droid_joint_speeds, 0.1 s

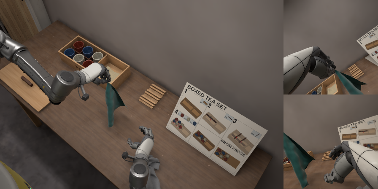R joints 38 74 -64 123 -11 -22 146, 600 -166 176, 21 80 -56, 98 -16 15, 59, tips 12 13 134, 25 88 135, 6 89 135, -11 89 131. L joints 107 54 -91 127 46 -82 106, 646 46 374, 38 1 -93, -93 -1 -38, 0, tips 18 -48 133, 27 -59 136, 6 -52 134, -11 -51 132. Torso joints 697. Base. Camera 230 -558 1300, 41 38 -83, 66 -75 -2

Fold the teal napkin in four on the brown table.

[0.00, 0.00, 0.00, 0.00, 0.00, 0.00, 0.00, 0.43, 0.000, 0.000, 0.000, 0.000, 0.000, 0.000, 0.000, 0.000, 0.000, 0.000, 0.000, 0.000, 0.00, 0.00, 0.00, 0.00, 0.00, 0.00, 0.00, 1.00, 0.000, 0.000, 0.000, 0.000, 0.000, 0.000, 0.000, 0.000, 0.000, 0.000, 0.000, 0.000, 0.000, 0.000, 0.000, 0.00]
